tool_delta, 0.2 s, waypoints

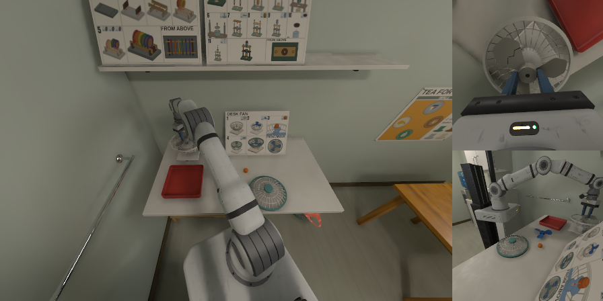R -265 638 747, 1 100 0, -56 1 -83, 40. Base. Head -24 46. Camera 789, 0 72 70, 100 0 0

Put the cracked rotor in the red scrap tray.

R509512475500500500490 B500500500 E500500
